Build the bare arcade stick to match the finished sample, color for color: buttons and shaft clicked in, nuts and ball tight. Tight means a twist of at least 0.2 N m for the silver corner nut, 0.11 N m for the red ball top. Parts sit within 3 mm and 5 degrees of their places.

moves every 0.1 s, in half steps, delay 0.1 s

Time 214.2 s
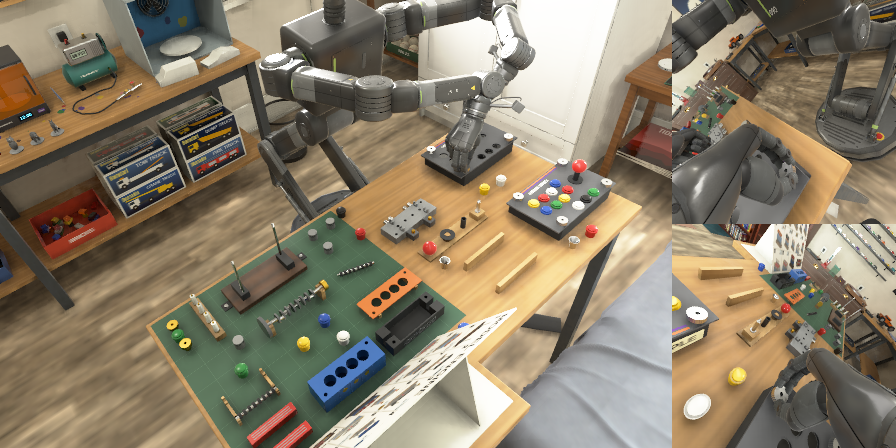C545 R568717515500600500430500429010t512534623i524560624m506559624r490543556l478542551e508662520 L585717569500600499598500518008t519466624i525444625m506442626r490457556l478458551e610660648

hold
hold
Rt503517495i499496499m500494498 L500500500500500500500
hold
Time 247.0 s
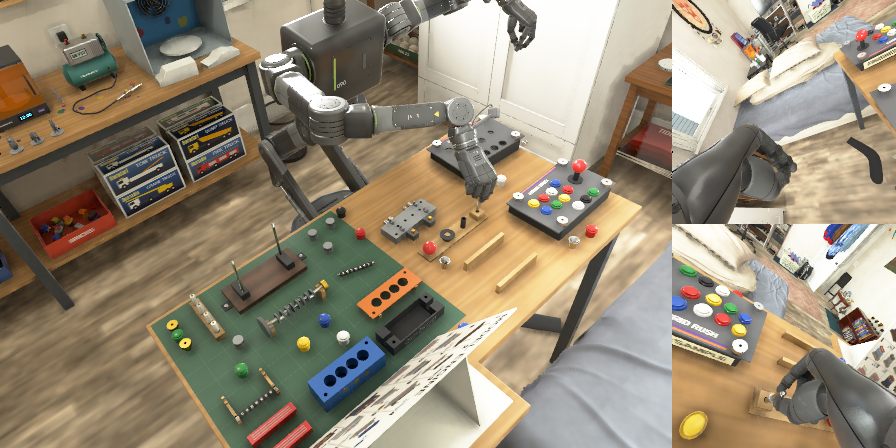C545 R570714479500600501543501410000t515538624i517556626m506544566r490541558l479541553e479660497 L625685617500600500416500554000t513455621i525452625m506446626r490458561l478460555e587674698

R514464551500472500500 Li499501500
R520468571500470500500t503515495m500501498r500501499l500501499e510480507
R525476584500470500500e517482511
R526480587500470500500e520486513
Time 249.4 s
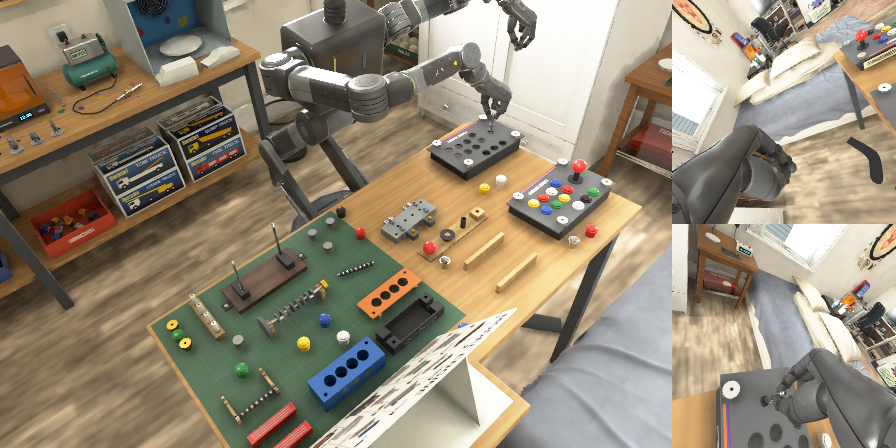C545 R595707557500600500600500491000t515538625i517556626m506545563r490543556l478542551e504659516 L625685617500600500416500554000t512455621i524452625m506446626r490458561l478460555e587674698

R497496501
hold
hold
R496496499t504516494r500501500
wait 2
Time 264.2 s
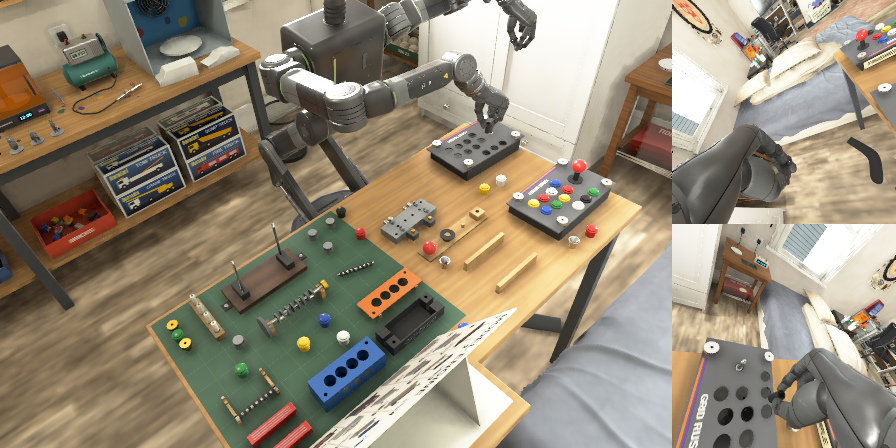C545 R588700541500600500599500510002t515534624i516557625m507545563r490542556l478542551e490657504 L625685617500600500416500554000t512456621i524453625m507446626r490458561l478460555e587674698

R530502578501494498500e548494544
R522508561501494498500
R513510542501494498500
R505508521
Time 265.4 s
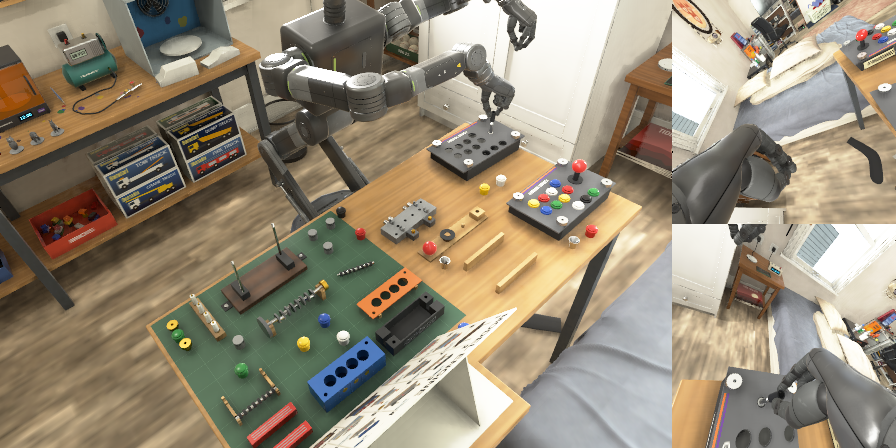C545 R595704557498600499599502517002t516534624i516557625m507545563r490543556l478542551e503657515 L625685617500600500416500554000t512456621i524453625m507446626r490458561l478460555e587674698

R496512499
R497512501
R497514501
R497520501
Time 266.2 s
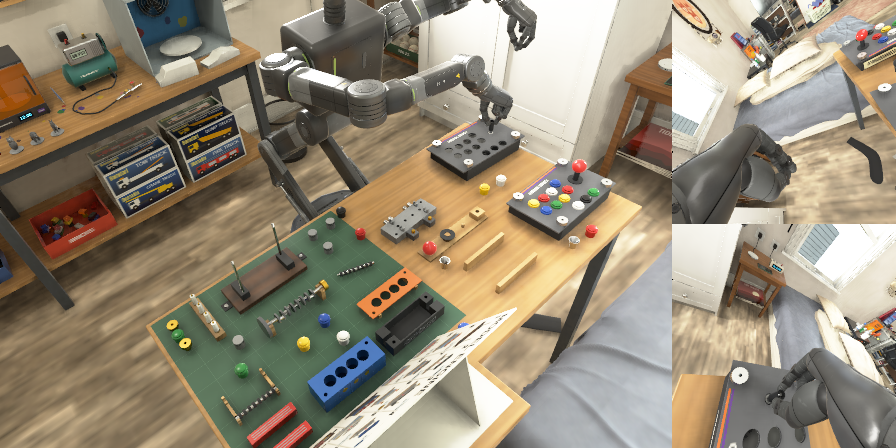C545 R595712557499600499599502517002t516534624i516557625m507545563r490543556l478542551e503662514 L625685617500600500416500554000t512456621i524453625m507446626r490458561l478460555e587674698

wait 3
Rt501506498i501495498
Rt500499500i500499500
Ri500501500
Rt500498500i500501500
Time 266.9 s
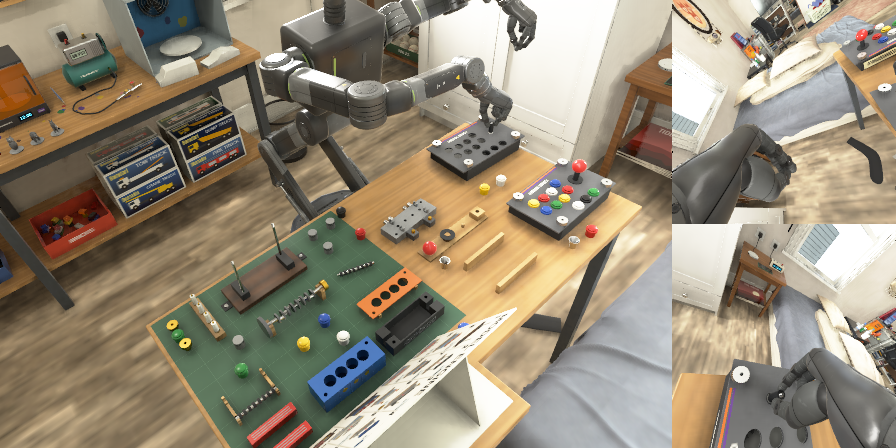C545 R595713557499600499599502517003t516533624i516558625m507545563r490543556l478542551e503663514 L625685617500600500416500554000t512456621i524453625m507446626r490458561l478460555e587674698

Rt500498500i500502500
Rt500497500i499502500
Rt500495500i499507500m500499504r500500503l500499503
Rr500499504
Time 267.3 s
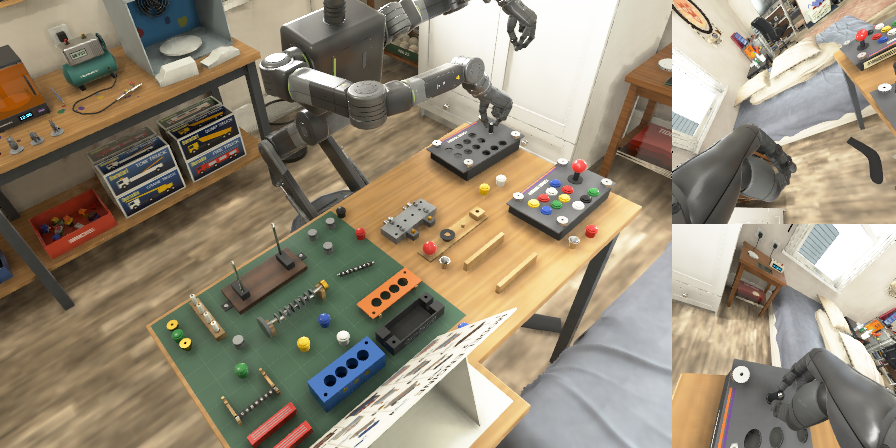C545 R595713557499600499599502517007t515531624i516561626m507545563r490543556l478542551e503663514 L625685617500600500416500554000t512456621i524453625m507446626r490458561l478460555e587674698

Rm500498505r500498507l501498506
Rm499500506l500499503
Ri500501500r500501503l500500503
Rm500501504r500500502l500500502
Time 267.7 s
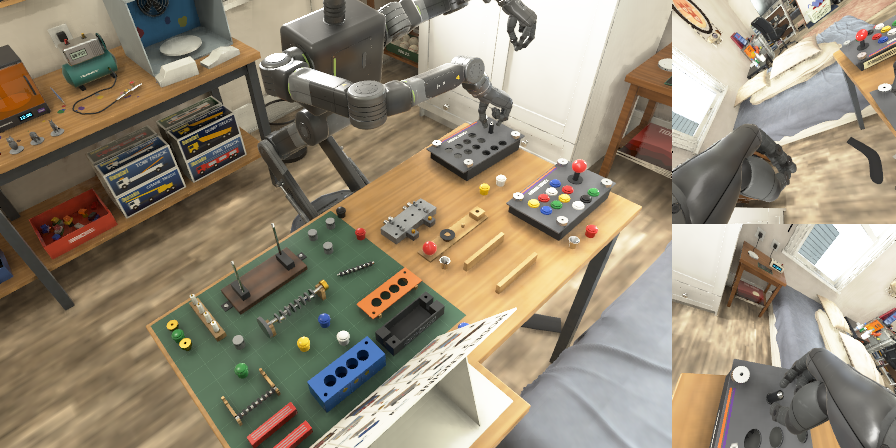C545 R595713557499600499599502517013t515527624i515567626m507543569r490541563l478540556e503663514 L625685617500600500416500554000t512456621i524453625m507446626r490458561l478460555e587674698

R497492501r500500502
R497480501m500500502
R497472501m500500502r500499501l501500501
R497470501e502480504
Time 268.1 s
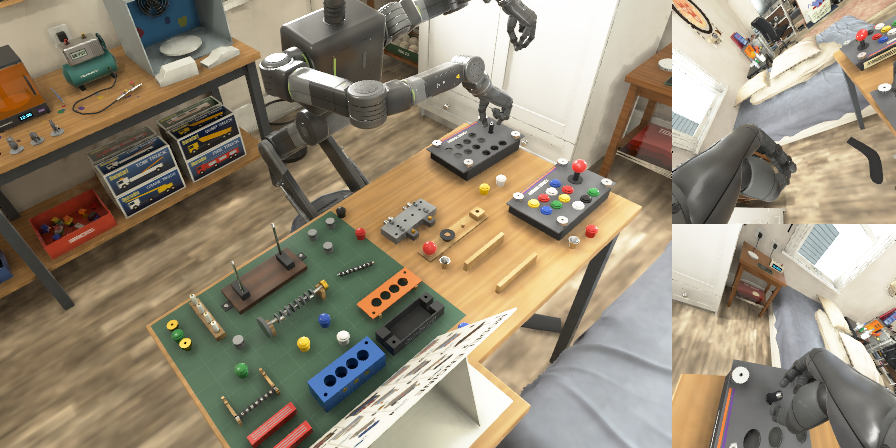C545 R595711557499600499599502517014t515527624i515568626m506544573r490541565l478540558e503662514 L625685617500600500416500554000t512456621i524453625m507446626r490458561l478460555e587674698

R498478499
Rl500499501
hold
hold
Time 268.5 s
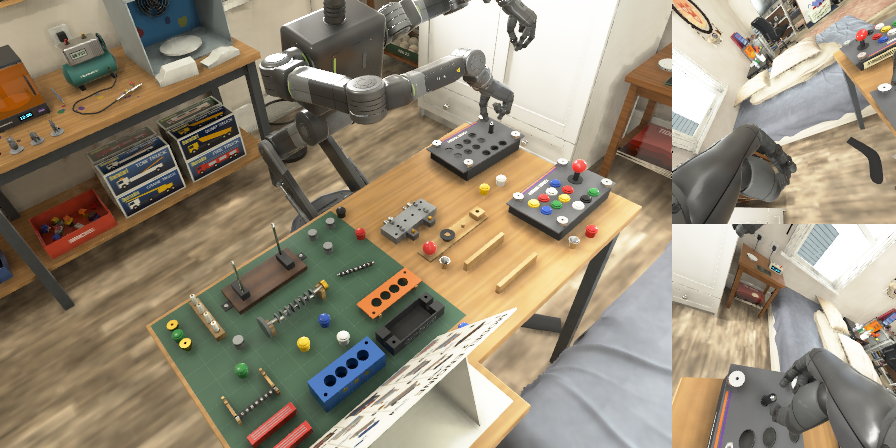C545 R595707557499600499599501517014t515527624i515568626m507544574r490540566l479539560e503659514 L625685617500600500416500554000t512456621i524453625m507446626r490458561l478460555e587674698

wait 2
Rt499496501i499505501
Rt499484502i499518502
Rt500471501i500527500
Rt501469498i501528497
Rt501477496i501520496
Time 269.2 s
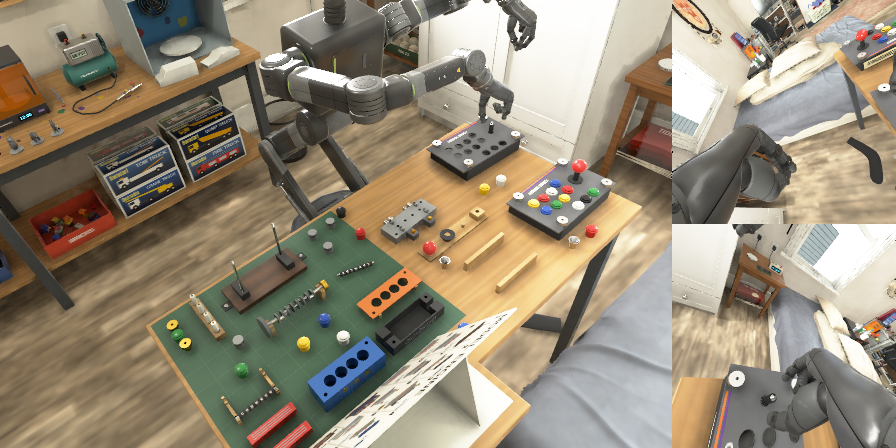C545 R595708557499600499599501517038t515511627i514585627m507544574r490540566l479539560e503659514 L625685617500600500416500554000t512456621i524453625m507446626r490458561l478460555e587674698

Rt500488497
hold
hold
hold
R486498478500502500500t500511502i500488502
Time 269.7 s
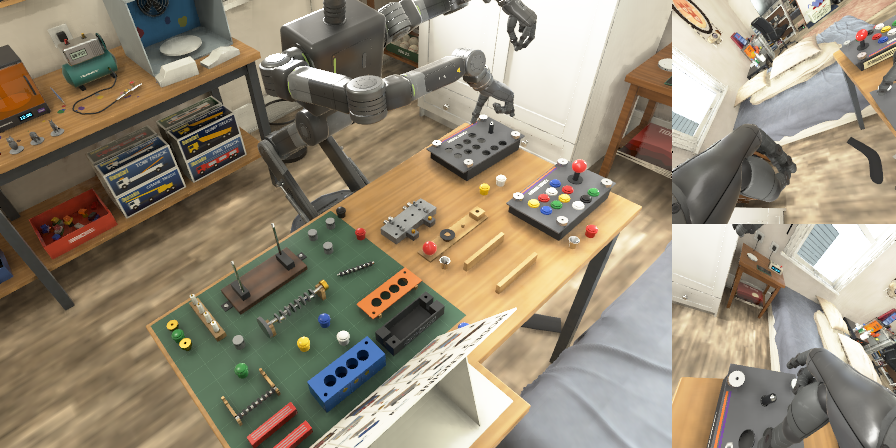C545 R595708557499600499599502517071t515488623i515605624m507544574r490540566l479539560e503659514 L625685617500600500416500554000t512456621i524453625m507446626r490458561l478460555e587674698

R474502453500506500500t500516501i500483498
R461504426500508500500t500515498i500484495
R454506414500506500500t500511492i500488487e446504452
R451504404500506500500t500511485i500490486e435504449
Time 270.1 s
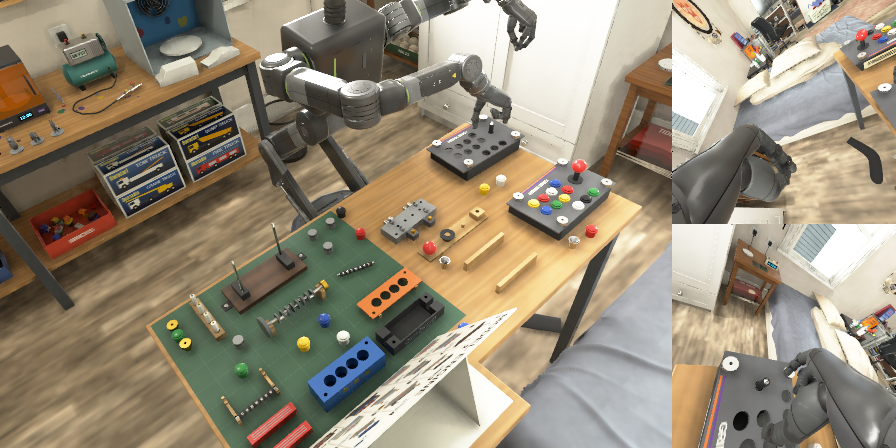C545 R591708548499600499599501513048t515503624i515588622m507544574r490540566l479539560e497660509 L625685617500600500416500554000t512456621i524453625m507446626r490458561l478460555e587674698

R449504403501506498500t501510485i500496492e438506453
R449504403501506498500t500505491i500498495e435508456
R449506403500508500500t499502499i500499500
R451504404500508500500t500503501i501496499m500500498r500501498l500501498
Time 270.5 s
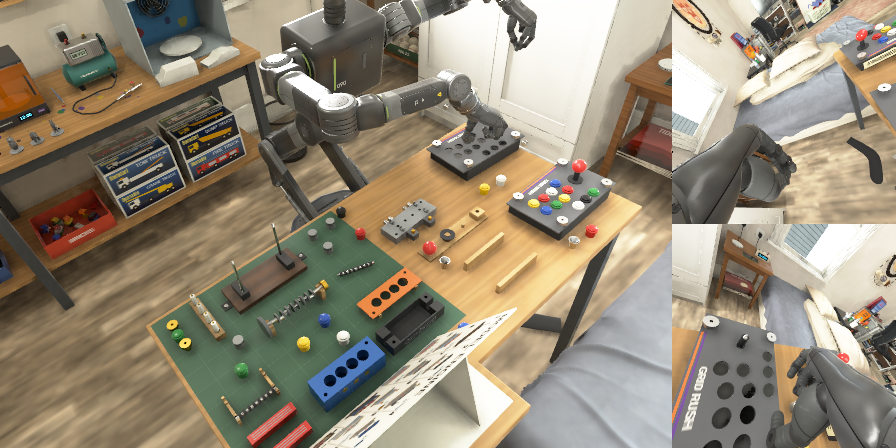C545 R581710528500600500600501509031t516515608i516579609m507544574r490540566l479539560e483661499 L625685617500600500416500554000t512456621i524453625m507446626r490458561l478460555e587674698

R451504402500508500500t500501500i500499500m499500500r500501500l501500500
R449504400500506500500t500503499i500498499m500500499r500500499l500500499
R448506402502506501500t501499498i500502499m500500501r500500501l500500501e444508479
R449506400500506500500t500499499e446506483
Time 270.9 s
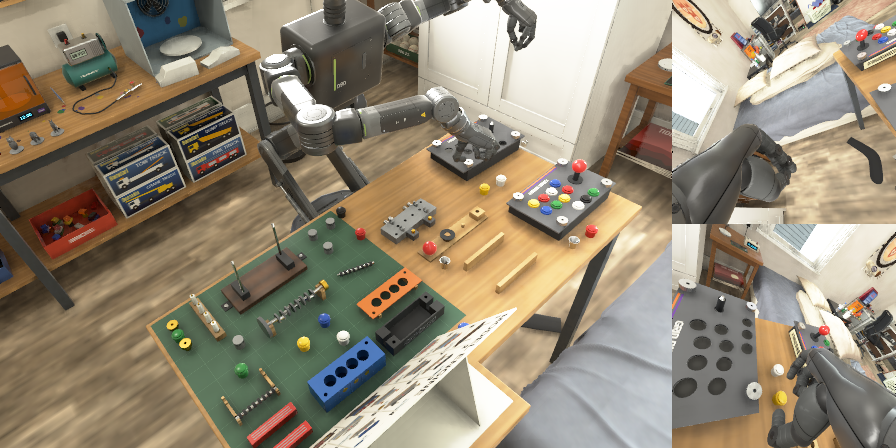C545 R572711509500600500600500504028t515517608i516576608m506544574r490541565l479539559e471664493 L625685617500600500416500554000t512456621i524453625m507446626r490458561l478460555e587674698

R449506403500506500500r500500501e451508486
R451508404500508500500t500499500e455512489
R450510402500508500500e458512491
R449510400500508500500
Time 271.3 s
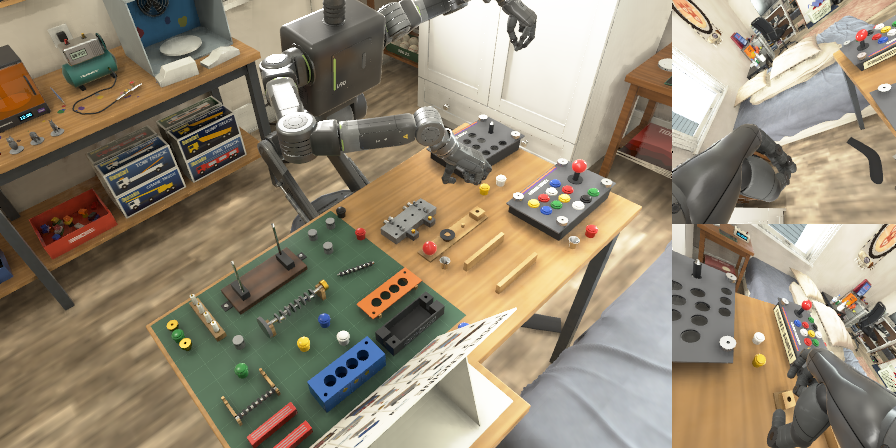C545 R562713489499600500600501499029t516516607i516578607m506544574r490540566l478539560e460666489 L625685617500600500416500554000t512456621i524453625m507446626r490458561l478460555e587674698

R450510402500506500500
R454514414500506500500
R461516426498506499500
R469514443498508499500
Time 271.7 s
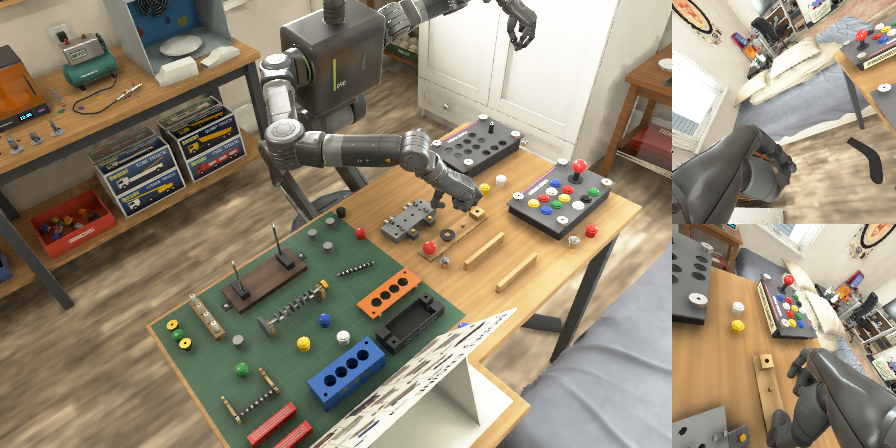C545 R552716469499600501600501494030t516516607i516578607m506544574r490540566l478539560e453669488 L625685617500600500416500554000t512456621i524453625m507446626r490458561l478460555e587674698

R478510461500508500500
R489504481
hold
hold
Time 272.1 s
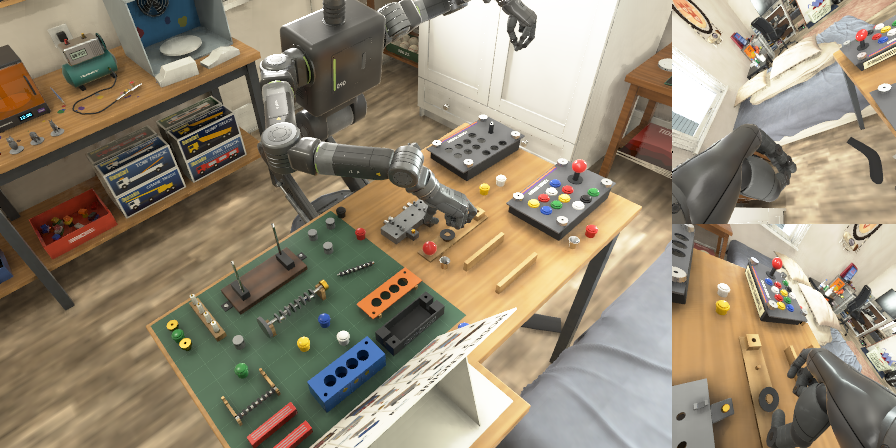C545 R548718460500600501599500490030t516516607i516578607m506544574r490540566l478539560e451671488 L625685617500600500416500554000t512456621i524453625m507446626r490458561l478460555e587674698

hold
R497508501498500499500
R496520502e497504501
R496532502e497510501
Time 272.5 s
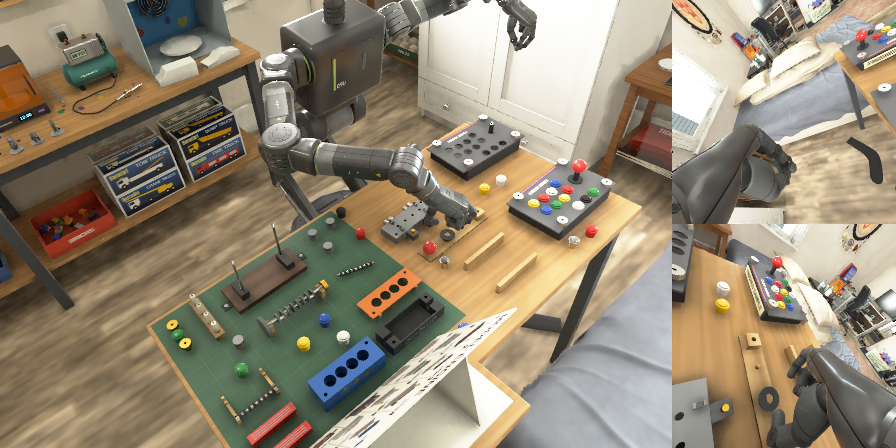C545 R548720460500600500599500490030t516516607i516578607m506544574r490540566l478539560e451671488 L625685617500600500416500554000t512456621i524453625m507446626r490458561l478460555e587674698

R497536501498498499500e499514502
R497534501
R497524501
R497518501
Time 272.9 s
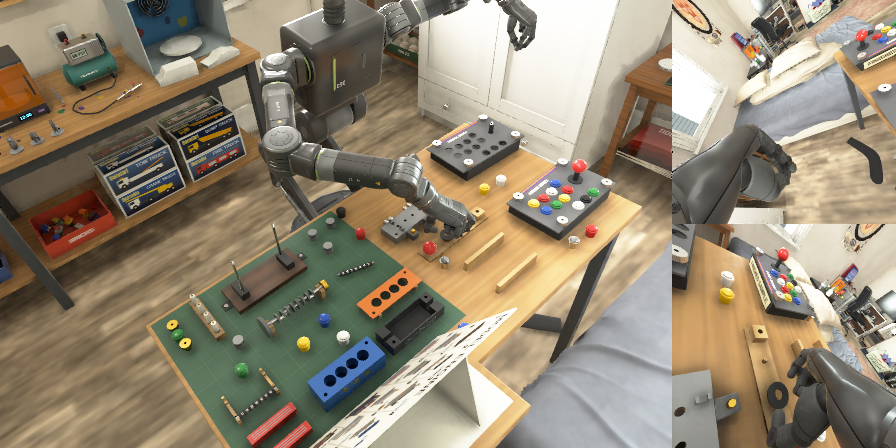C545 R548727460500600499600500491030t516516607i516578607m506544574r490540566l478539560e451674488 L625685617500600500416500554000t512456621i524453625m507446626r490458561l478460555e587674698

R497510501
hold
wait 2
Rt500504499i500495500
hold
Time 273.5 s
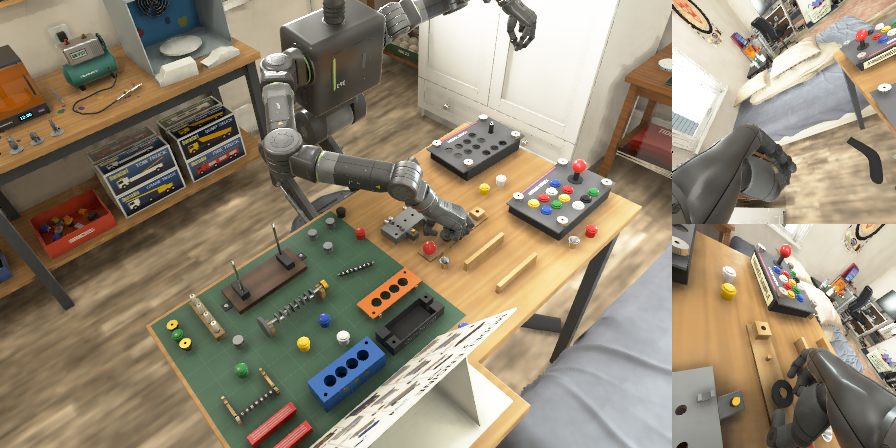C545 R548729460500600499600500491030t516516607i516578607m506544574r490540566l478539560e451675489 L625685617500600500416500554000t512456621i524453625m507446626r490458561l478460555e587674698

Rt501505499i501495500
Rt501504500i501495500
Ri501495500
Ri500495500
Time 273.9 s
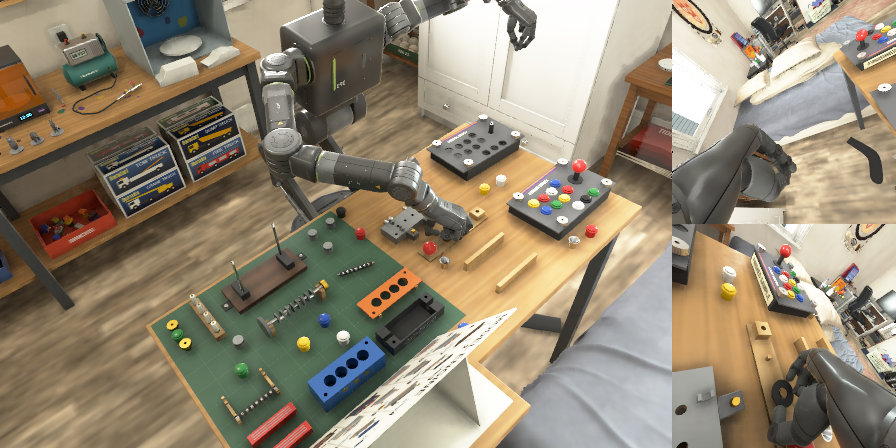C545 R548729460500600499600500491021t517521606i517572608m506544574r490540566l478539560e451675489 L625685617500600500416500554000t512456621i524453625m507446626r490458561l478460555e587674698

Rt500501500i500495500
Rt499499499i500499499m500500499
Rt499502499i500497498m500500497r500500497l501500497
hold
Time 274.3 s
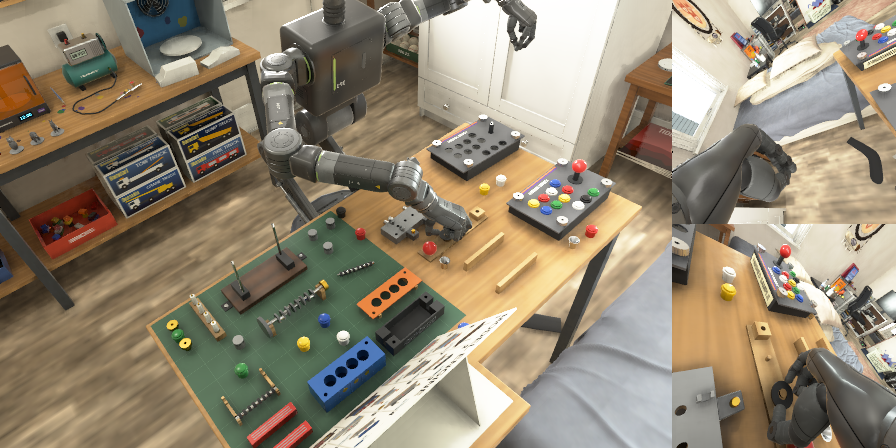C545 R548729460500600499600500491019t517522607i517569608m506544574r490540566l478539560e451675489 L625685617500600500416500554000t512456621i524453625m507446626r490458561l478460555e587674698

R497494501t500504499i501495499m500500497r500500497
R497486501m500500497r500500497l500500498
R501478506m500500497l500500498
R506474516501498498500m500500497r500500497l500500498
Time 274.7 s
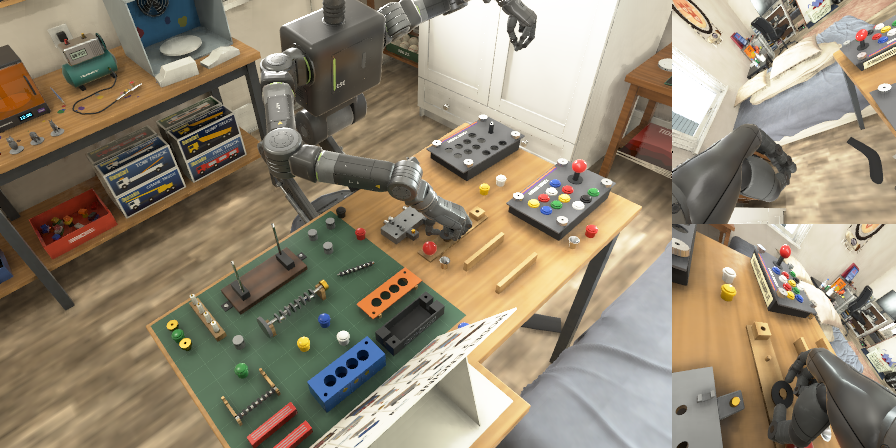C545 R548728460500600499600500491019t517522607i517569608m506544570r490540562l479539556e451675489 L625685617500600500416500554000t512456621i524453625m507446626r490458561l478460555e587674698

R513472531m500500497l500501498
R520472542500496500500
R523472552500496500500m500501497r500501498l500501498
R524476554500496500500
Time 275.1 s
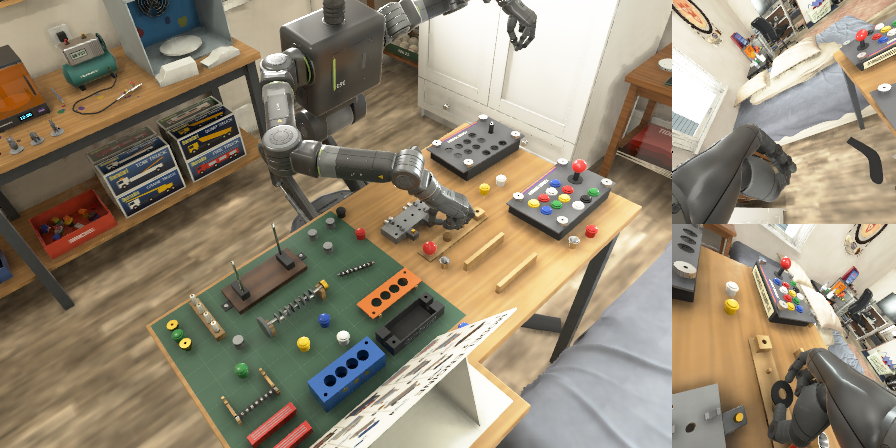C545 R550723466501600499600499492019t517523607i517570608m506544566r490540559l479540554e452673488 L625685617500600500416500554000t512456621i524453625m507446626r490458561l478460555e587674698

R524476554500496500500e516482501
R524478554500494500500r499501499e519480501
R525478553
R524480554502496501500
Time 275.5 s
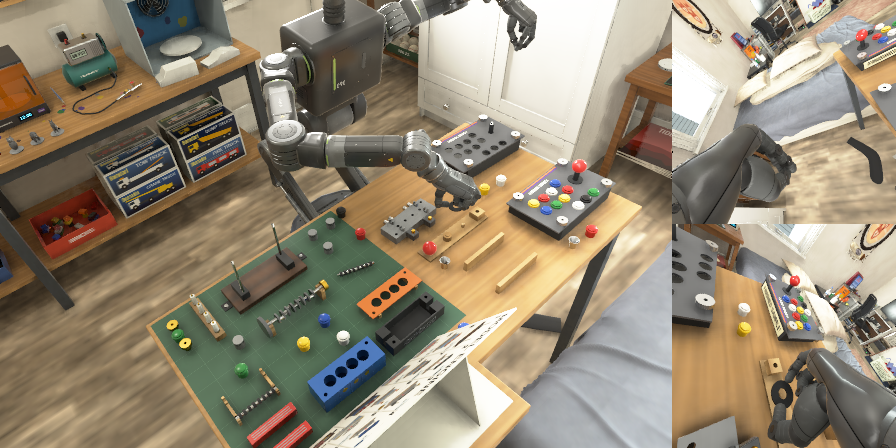C545 R556718477500600499600500495019t517523607i517570608m506545564r490541558l478541552e454669489 L625685617500600500416500554000t512456621i524453625m507446626r490458561l478460555e587674698

R524480554500496500500
R524482554500496500500
R524482557501496498500
R524482554501496498500
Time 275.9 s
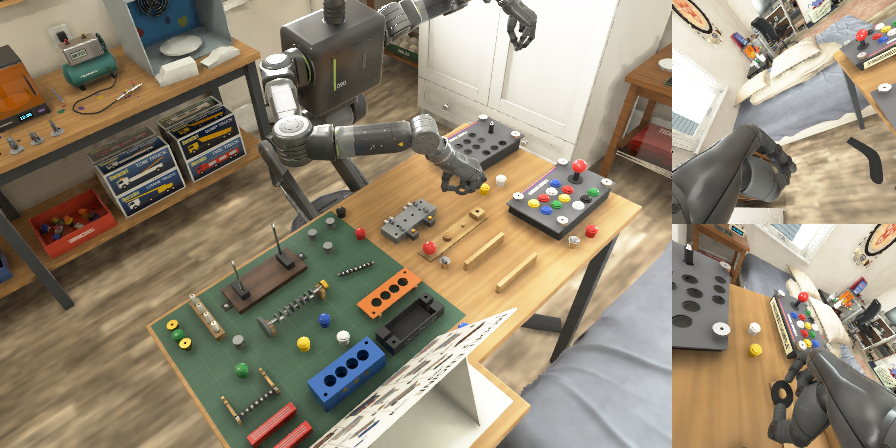C545 R561715488500600499600500498019t517523607i517570608m506545564r490542557l478541552e459667489 L625685617500600500416500554000t512456621i524453625m507446626r490458561l478460555e587674698

R524482554500494500500
R525482556e530482508
R525484556500496500500e532482510
R525486556500496500500e531486511
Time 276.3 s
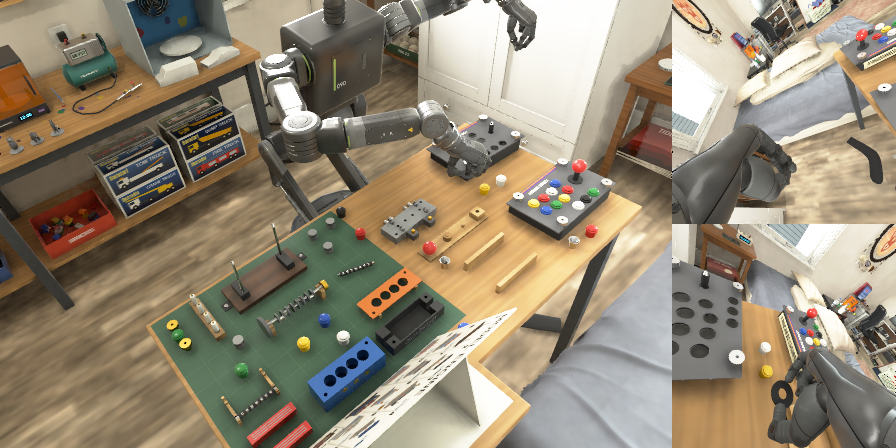C545 R567712499500600500600500501019t517523607i517570608m506545564r490542557l478541552e465665491 L625685617500600500416500554000t512456621i524453625m507446626r490458561l478460555e587674698

R525484556501496498500
R525484556501496498500
R523486556500496500500
R523488556500496500500
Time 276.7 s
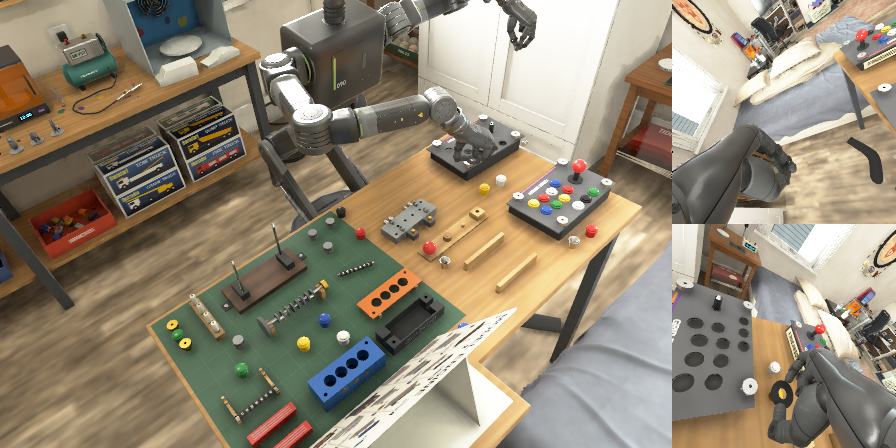C545 R573709511501600500600499504019t517523607i517570608m506545564r490542557l478541552e471663493 L625685617500600500416500554000t512456621i524453625m507446626r490458561l478460555e587674698

R524488557500496500500
R525490556500496500500
R525490556500496500500e537484520
R525490556499496497500
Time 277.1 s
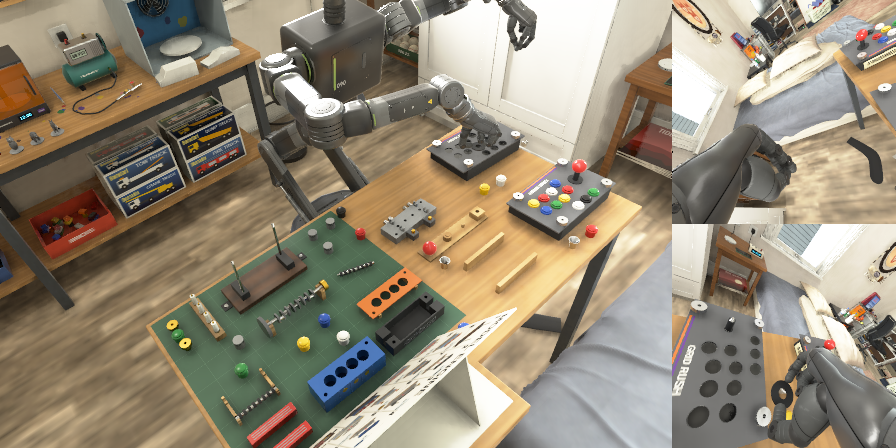C545 R578707522500600500600500507019t517523607i517570608m506545564r490542557l478541552e479661496 L625685617500600500416500554000t512456621i524453625m507446626r490458561l478460555e587674698

R525490556499496497500
R524494557500496500500
R525496556500496500500
R524498557500496500500
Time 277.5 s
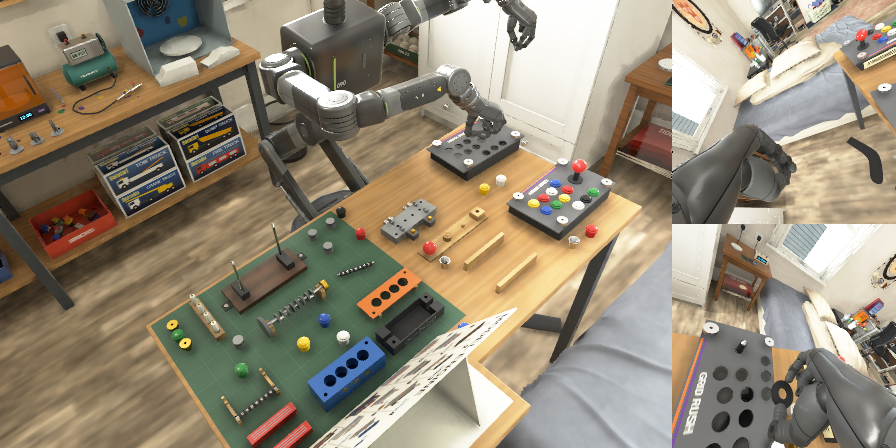C545 R584706534500600500600500510019t517523607i517570608m506545564r490542557l478541552e486659501 L625685617500600500416500554000t512456621i524453625m507446626r490458561l478460555e587674698

R524500557500496500500
R525502556500496500500
R525508556501496498500
R524512554501496498500e538502533
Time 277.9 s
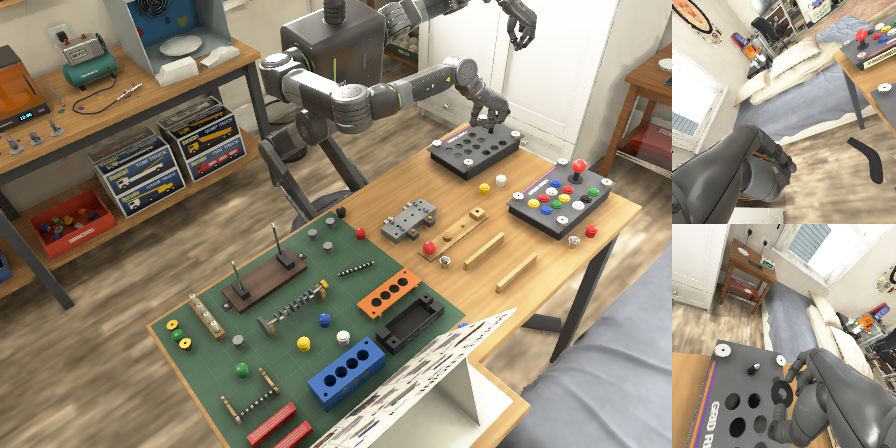C545 R589706545500600500599500513019t517523607i517570608m506545564r490542557l478541552e494659507 L625685617500600500416500554000t512456621i524453625m507446626r490458561l478460555e587674698

R520516549500496500500
R515518539498496499500
R509516526499496497500
hold
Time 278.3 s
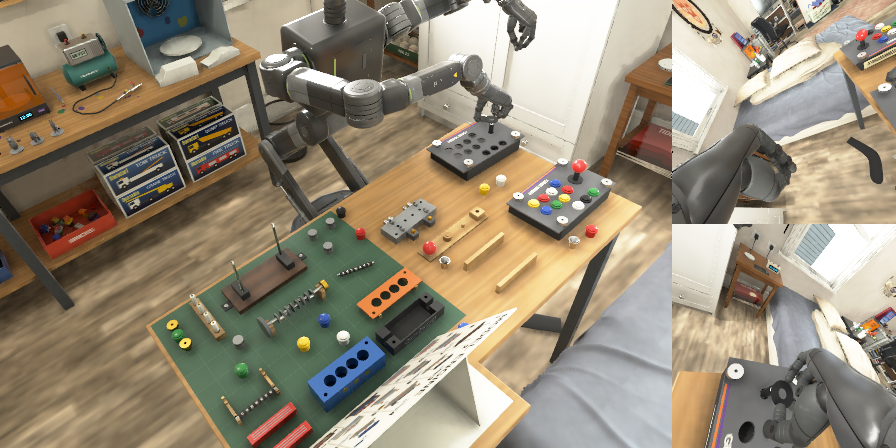C545 R594710555500600500599500516019t517523607i517570608m506545564r490542557l478541552e501661512 L625685617500600500416500554000t512456621i524453625m507446626r490458561l478460555e587674698

hold
R497496501500500500500
hold
R497498501
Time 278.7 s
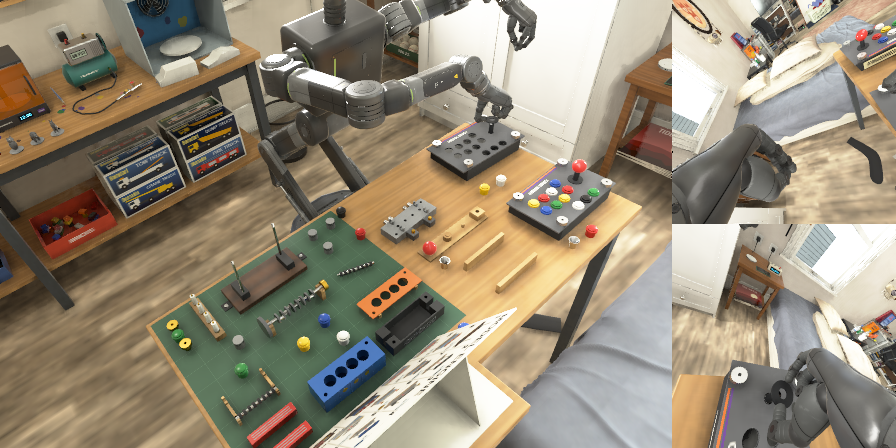C545 R595711556501600500599499516019t517523607i517570608m506545564r490542557l478541552e502661513 L625685617500600500416500554000t512456621i524453625m507446626r490458561l478460555e587674698

R500504500502500501500
R500510500503500502500
R500512500
R499512502
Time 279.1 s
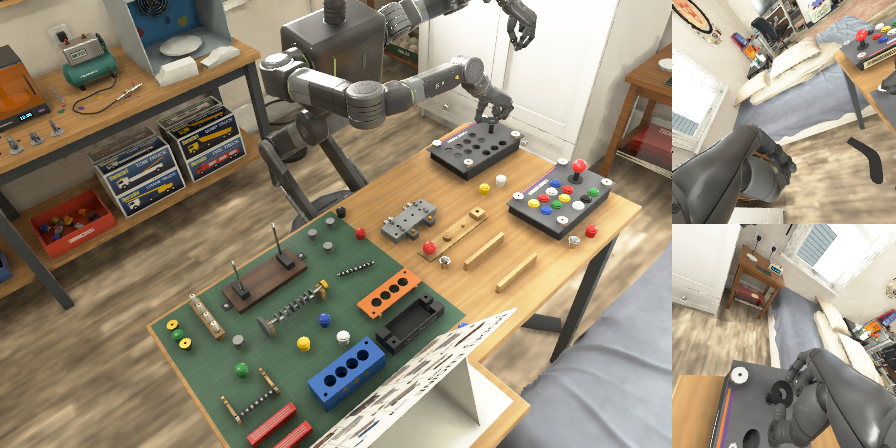C545 R595712557500600501599500517019t517523607i517570608m506545564r490542557l478541552e502662513 L625685617500600500416500554000t512456621i524453625m507446626r490458561l478460555e587674698

R497508501
R497504501
hold
R497500501t500502499i501494497r500501500
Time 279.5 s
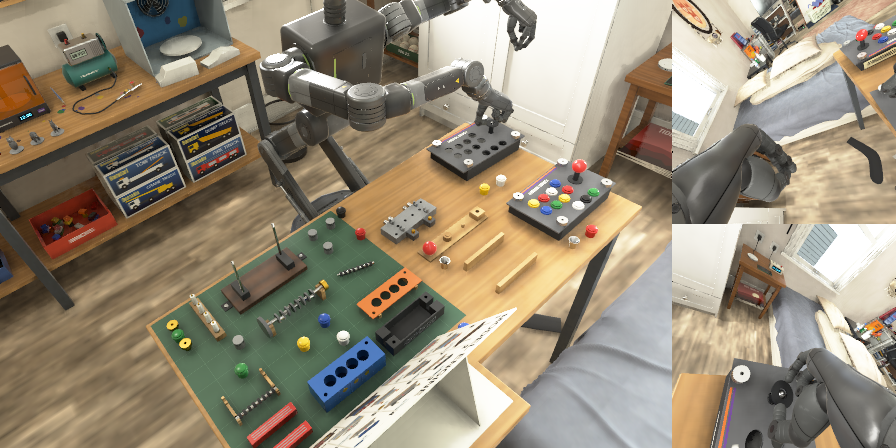C545 R595714557500600501599500517019t517523607i517570608m506545564r490542557l478541552e502664513 L625685617500600500416500554000t512456621i524453625m507446626r490458561l478460555e587674698

R497500501
R497502501
hold
R496500499
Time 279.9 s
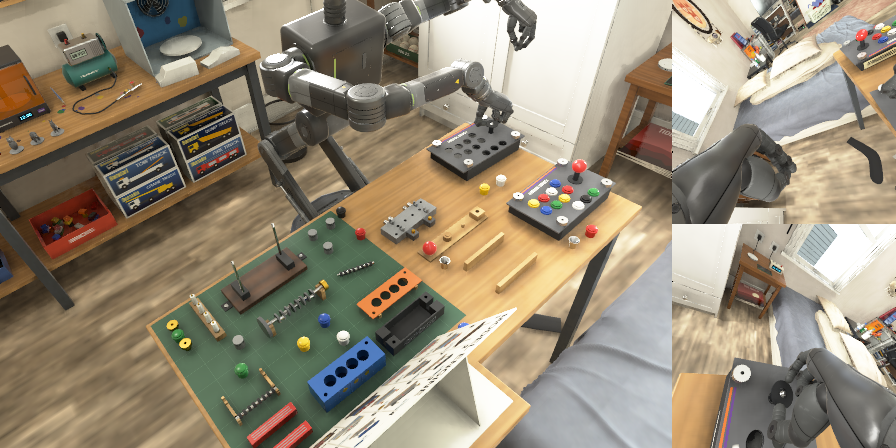C545 R596715557500600501599500517019t517522607i517569608m506545564r490542557l478541552e502664514 L625685617500600500416500554000t512456621i524453625m507446626r490458561l478460555e587674698

R497500501
R498500499
R497500501
R497500501
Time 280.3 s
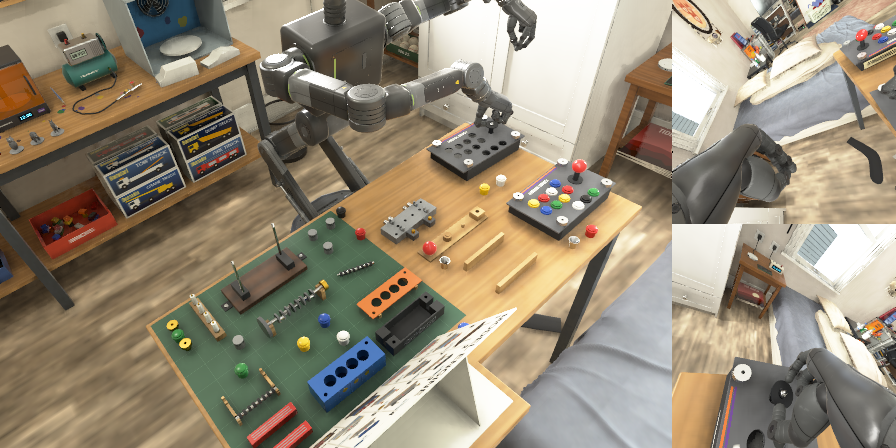C545 R596716557500600501599500517019t517522607i517569608m506545564r490542557l478541552e502664514 L625685617500600500416500554000t512456621i524453625m507446626r490458561l478460555e587674698

hold
hold
hold
R497506501498500499500
R497514501496500499500
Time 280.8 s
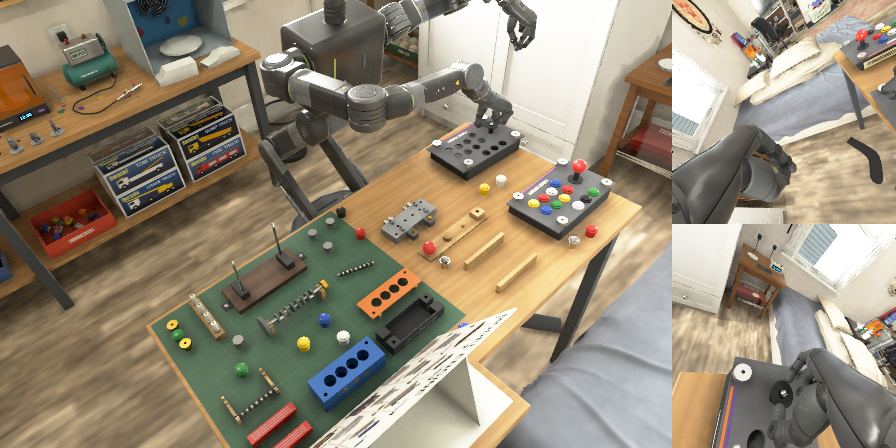C545 R596716557500600501599500517019t517522607i517569608m506545564r490542557l478541552e502665513 L625685617500600500416500554000t512456621i524453625m507446626r490458561l478460555e587674698

R497518501
R497516501
R497514501e501522503
R497510501e501526503
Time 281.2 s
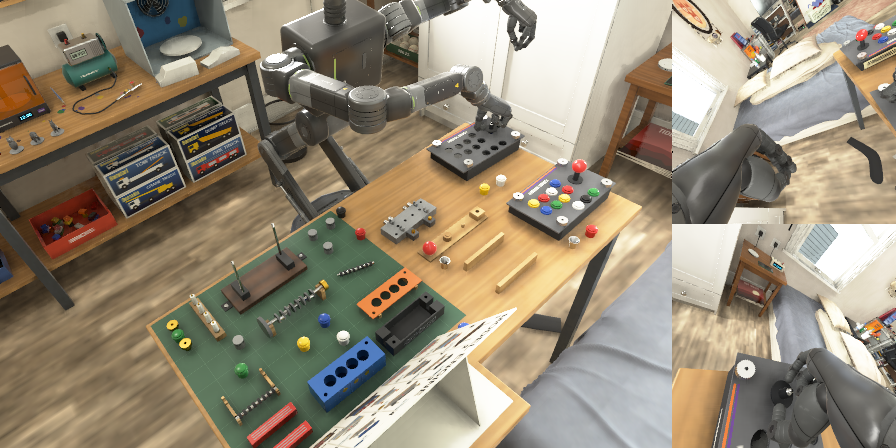C545 R596719557500600499599500517019t517522607i517569608m506545564r490542557l478541552e503666514 L625685617500600500416500554000t512456621i524453625m507446626r490458561l478460555e587674698

Re501518503
hold
R497498501
hold
